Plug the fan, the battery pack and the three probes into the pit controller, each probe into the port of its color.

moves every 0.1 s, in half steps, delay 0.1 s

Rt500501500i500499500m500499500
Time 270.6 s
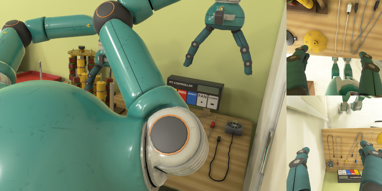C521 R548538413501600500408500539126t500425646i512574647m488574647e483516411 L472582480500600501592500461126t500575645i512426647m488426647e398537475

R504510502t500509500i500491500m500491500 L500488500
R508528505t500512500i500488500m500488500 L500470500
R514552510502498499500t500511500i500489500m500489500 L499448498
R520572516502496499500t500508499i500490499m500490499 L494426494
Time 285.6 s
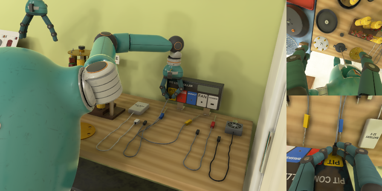C521 R538605537501600502403501525013t500485645i512515646m488515646e466548515 L393547538500600501598500481126t500575645i512426647m488426647e326518518

R479468473t500499500i500501500m500501500
R462470456
R445490442t500501500m500499500e441486486
R433512434501498501500e428492482
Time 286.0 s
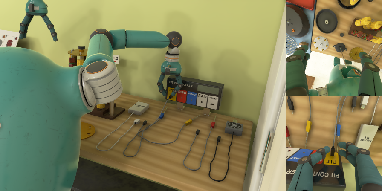C521 R533600532502600503403501525021t500480645i512518647m488519646e460544514 L393547538500600501598500481126t500575645i512426647m488426647e327518518

R432530432501496501500
R435538432
R439548434500498500500
R447552439503498500500
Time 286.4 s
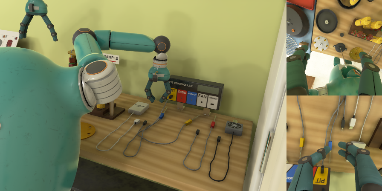C521 R519605517501600504403500523020t500481645i512518647m488518646e445545510 L393547538500600501598500481126t500575645i512426647m488426647e327518518

R462546451
R473534465
R486518483
hold
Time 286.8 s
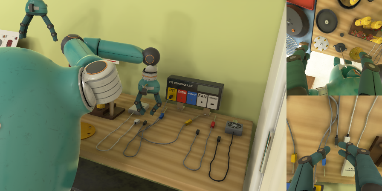C521 R510614507501600506403500523020t500481645i512518647m488518646e436551507 L393547538500600501598500481126t500575645i512426647m488426647e327518518

hold
hold
hold
hold
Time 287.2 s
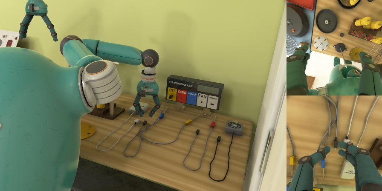C521 R510615506501600505403500522020t500481645i512518647m488518646e435552506 L393547538500600501598500481126t500575645i512426647m488426647e327518518

hold
R499514501
R499528501500498500500
R500536500e500516503
R500536500500498500500
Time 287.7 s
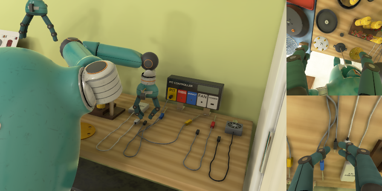C521 R510619506501600505402500522020t500481645i512518647m488518646e435554507 L393547538500600501598500481126t500575645i512426647m488426647e327518518

R501528499
R504520499
R507514499
R506512500
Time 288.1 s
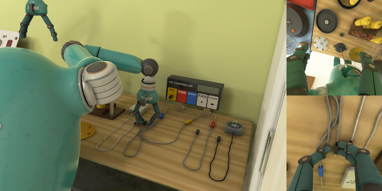C521 R510624506501600505402500521020t500481645i512518647m488518646e436557507 L393547538500600501598500481126t500575645i512426647m488426647e327519518

hold
R501504499
hold
hold
Ri500499500
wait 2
Rt500505500i500495500m500496500
hold
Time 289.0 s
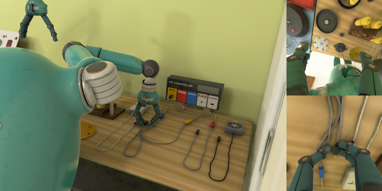C521 R511625506501600505402500521020t500481645i512518646m488518646e437557508 L393547538500600501598500481126t500575645i512426647m488426647e327519518

Rm500496500
Rt500505500i500495500m500495500
Rt500505500
Rt500505500i500496500m500495500
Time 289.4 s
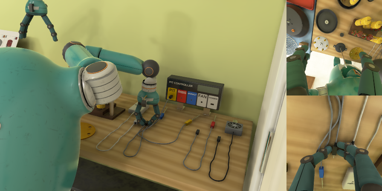C521 R511625506501600505402500521011t500486645i512515646m488514646e437557508 L393547538500600501598500481126t500575645i512426647m488426647e327519518

Rt500501500i500499500m500499500
Rt500510495i500492497m500492497
Rt500519490i500485494m500485493
Rt500525485i500480491m500480490
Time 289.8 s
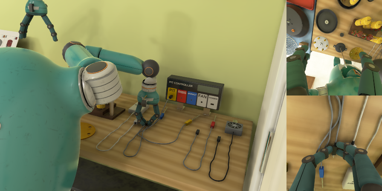C521 R511625506501600505402500521007t500489645i512513646m488512647e437557508 L393547538500600501598500481126t500575645i512426647m488426647e327519518

Rt500525486m500480490
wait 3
Rt500523487
hold
R500496500
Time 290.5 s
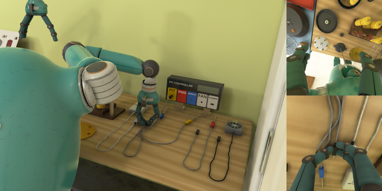C521 R511625506501600505402500521004t500490644i512512646m488511646e437557508 L393547538500600501598500481126t500575645i512426647m488426647e327519518

R499484499
R500464500
R500442500
R506422500e504450496
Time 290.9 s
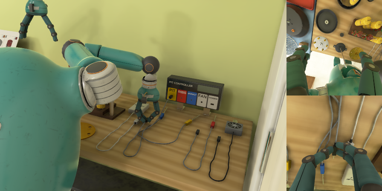C521 R511620506501600505402500521004t500490644i512512646m488511646e437555508 L393547538500600501598500481126t500575645i512426647m488426647e327519518

R516410501499502501500e514438497 Le500504503
R540416503e541440507
R569436507499504499500e565452517
R591462508499504499500
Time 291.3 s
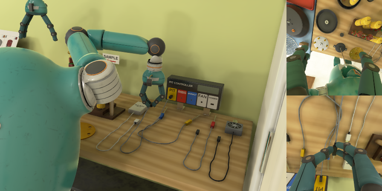C521 R517602506501600505403500522004t500490644i512512646m488511646e441544507 L393547538500600501598500481126t500575645i512426647m488426647e327519518

R600480510499504499500
R602494511500504500500
R602500514500504500500
R595510524
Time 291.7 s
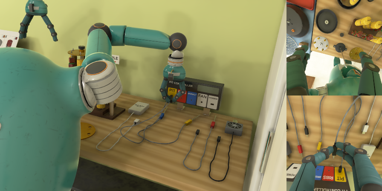C521 R538598509501600504403500526004t500490644i512512646m488511646e461540513 L393547538500600501598500481126t500575645i512426647m488426647e327519519

R582524539
R564532546e558520504
R538532544e534518503
R518522530501502499500
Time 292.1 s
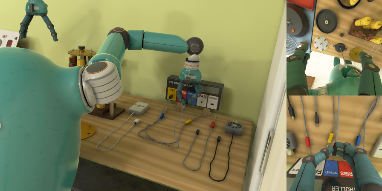C521 R554603517501600503403500526004t500490644i512512646m488511646e479543514 L393547538500600501598500481126t500575645i512426647m488426647e327519518

R506510514
hold
hold
hold
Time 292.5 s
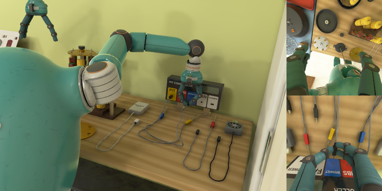C521 R555605520501600504404500527004t500490644i512512646m488511646e481545514 L393547538500600501598500481126t500575645i512426647m488426647e327519519

hold
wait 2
R506500511
R510500521501500499500
R511502523
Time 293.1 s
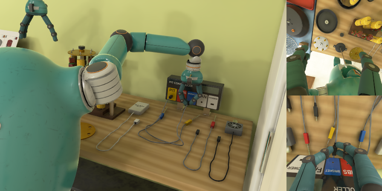C521 R556605521502600504404500527004t500490644i512512646m488511646e481545514 L393547538500600501598500481126t500575645i512426647m488426647e327519519

R509502520
R509500517
R507498516
R507500516
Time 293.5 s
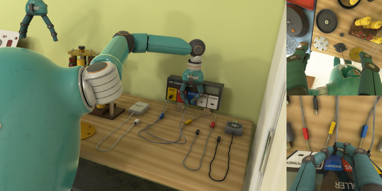C521 R558606525502600504404501527004t500490644i512512646m488511646e483546514 L393547538500600501598500481126t500575645i512426647m488426647e327519519

R507500516
R509500517
R510500518
R510500521
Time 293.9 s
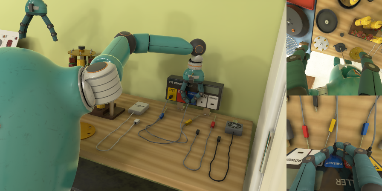C521 R559606527502600504404500527004t500490644i512512646m488512646e485546514 L392547537500600501598500481126t500575645i512426647m488426647e327519519

R510500521
hold
R509500520
hold
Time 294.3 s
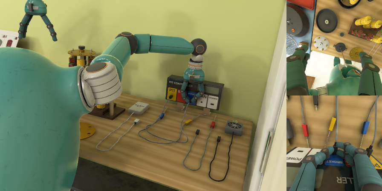C521 R559606528501600503404500527004t500491644i512513646m488512647e486547514 L392547537500600501598500481126t500575645i512426647m488426647e327519518

R507500518
R504500513
R501500504
R500500500
R497500497
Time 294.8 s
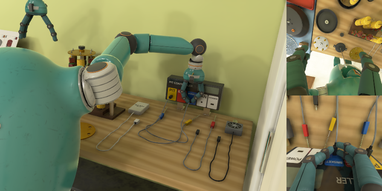C521 R559606528502600504404500527004t500491644i512512646m488512647e486547514 L393547538500600501598500481126t500575645i512426647m488426647e327519519

R497500497
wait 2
R499500499t500520489i500483493m500481492
Rt500509495i500492496m500491496
R499500499t500495500i500502500m500502499
R499498499t500491501i500505500m500505500
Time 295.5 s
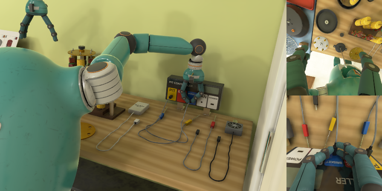C521 R559606528502600505404501527005t500490644i512512646m488512647e485546514 L393547538500600501598500481126t500575645i512426647m488426647e327519519

R499486493t500490501i500506501m500506500
R499474482m500505500
R501470456t500497500m500502500
R508478429i500501500
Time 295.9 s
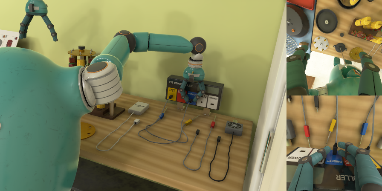C521 R559603526502600505404501527020t500481645i512517647m488517646e484545514 L393547538500600501598500481126t500575645i512426647m488426647e327519519

R517504407t500501500
R521530400e528496494
R517552401
R508558409
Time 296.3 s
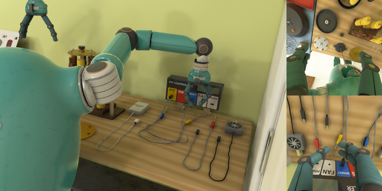C521 R562603508502600505404501527020t500481645i512518647m488518646e487542513 L393547538500600501598500481126t500575645i512426647m488426647e327519519

R501552428
R500542449500500500500
R500524475
R500508492
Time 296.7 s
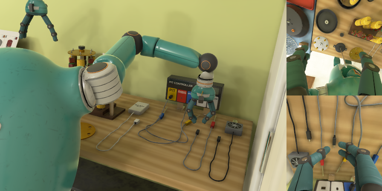C521 R563614492502600505404500527020t500481645i512518647m488518646e492546513 L393547538500600501598500481126t500575645i512426647m488426647e327519519

hold
hold
hold
hold
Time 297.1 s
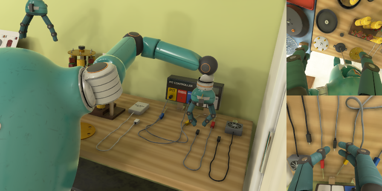C521 R563615491502600505404500527020t500481645i512518647m488518646e493546513 L393547538500600501598500481126t500575645i512426647m488426647e327519519

hold
R500514503
R499530504
R499540504
R499542504500498500500
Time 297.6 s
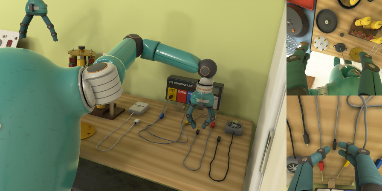C521 R563619492502600505404500527020t500481645i512518647m488518646e493548513 L393547538500600501598500481126t500575645i512426647m488426647e327519519

R499534501
R500520500
R500510500
hold
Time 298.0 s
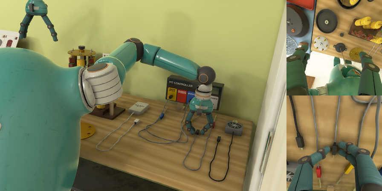C521 R562625492502600505403500526020t500481645i512518646m488518646e493552514 L393547538500600501598500481126t500575645i512426647m488426647e327519519

hold
hold
Ri500500501
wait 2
Rt500504500i500496500m500495500
hold
Rt500504500i500495500
Rt500504500i500496500m500495500
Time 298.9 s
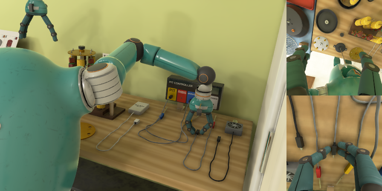C521 R562625492501600505403500526015t500483645i512516646m488515646e493552514 L393547538500600501598500481126t500575645i512426647m488426647e327519519

Rt500504500i500496500m500495500
Rt500504500i500496500
Rt500499500i500496500m500500499
Rt500504498i500498499m500496498
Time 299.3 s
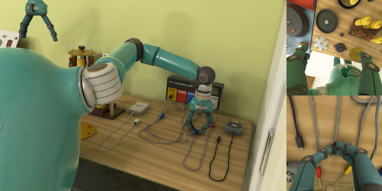C521 R562625492501600505403500526009t500486646i512513646m488511647e493552514 L393547538500600501598500481126t500575645i512426647m488426647e327519519

Rt500514494i500490496m500489495
Rt500523488i500484493m500482492
Rt500525487i500481492m500480491
Ri500482492
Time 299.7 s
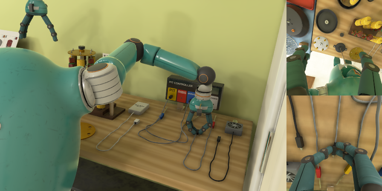C521 R562625492501600505403500526006t500488645i512512646m488511646e493552514 L393547538500600501598500481126t500575645i512426647m488426647e327519519

R500500500t500523487
hold
Rt500521489i500484493m500482492
Rt500516492i500488495m500486494
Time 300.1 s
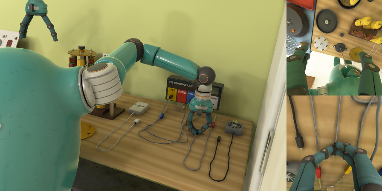C521 R562625492502600505403500526005t500489644i512512646m488511646e493552514 L393547538500600501598500481126t500575645i512426647m488426647e327519519

R500494500
R500482500
R500462500
R500438500
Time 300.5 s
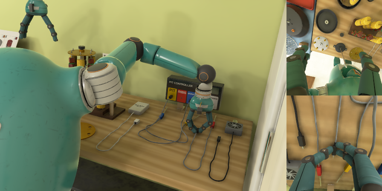C521 R562623492502600505403500526005t500489644i512512646m488511646e493551514 L393547538500600501598500481126t500575645i512426647m488426647e327519519

R496420504
R486408514499500501500e476446493
R468416533
R449438554
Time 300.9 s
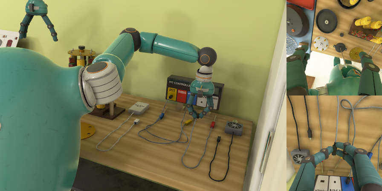C521 R560605494502600505403500526005t500489644i512512646m488511646e490542512 L393547538500600501598500481126t500575645i512426647m488426647e327519519

R434466570497502500500
R431484578
R442504584
R464522588
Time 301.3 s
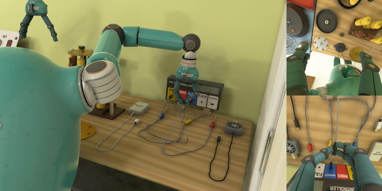C521 R547599509502600503404501527005t500489644i512512646m488511646e474540514 L393547538500600501598500481126t500575645i512426647m488426647e327519519

R485532581
R502534558
R509524534t500517491i500487494m500485493
R506510514t500516492i500488495m500486494
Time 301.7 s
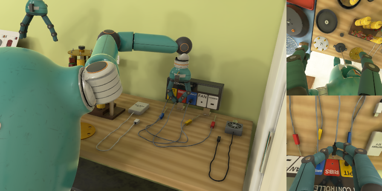C521 R544605524502600503404501527005t500489644i512512646m488511646e469546515 L393547538500600501598500481126t500575645i512426647m488426647e327519519

hold
R500500500
hold
hold
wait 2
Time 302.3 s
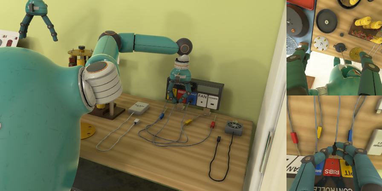C521 R544605525501600504404500527005t500489644i512512646m488511646e470547515 L393547538500600501598500481126t500575645i512426647m488426647e327519518

hold
R507500510
R513500521500498500500
R513500524
R510500518
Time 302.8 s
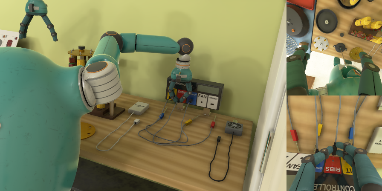C521 R546605528501600504403500526005t500489644i512512646m488511646e472547515 L393547538500600501598500481126t500575645i512426647m488426647e327519518

R507500516501500499500
R507500516
R507500516
R509500514t500518491i500486494m500483493
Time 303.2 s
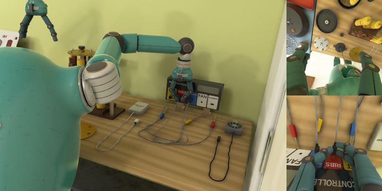C521 R547606531502600504403501526005t500489644i512512646m488511646e474547515 L393547538500600501598500481126t500575645i512426647m488426647e327519518

R507500516t500521489i500484493m500481492
R510500518t500523487i500482491m500479490
R511500520
R511500520
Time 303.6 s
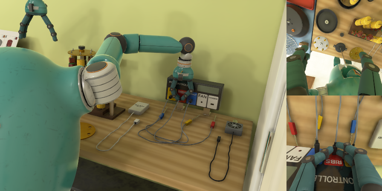C521 R548606533501600503403500526005t500490644i512512646m488511647e476548515 L392547537500600501598500481126t500575645i512426647m488426647e327519518

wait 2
R509500520
hold
R506498511e499490499
R501500504
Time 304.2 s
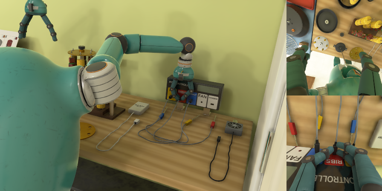C521 R549606533501600503403500526005t500491644i512513646m488512647e477548515 L392547537500600501598500481126t500575645i512426647m488426647e327519518

R500500500
R497498497
hold
Rt500520489i500483493m500480491
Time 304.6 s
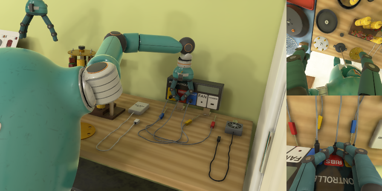C521 R548606533502600504403501526005t500490644i512512646m488511647e475547515 L393547538500600501598500481126t500575645i512426647m488426647e327519519

Ri500482492
R500500497t500522488i500481492m500479490
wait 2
Rt500519489i500484493m500481491
R501498499t500509495i500492496m500491495
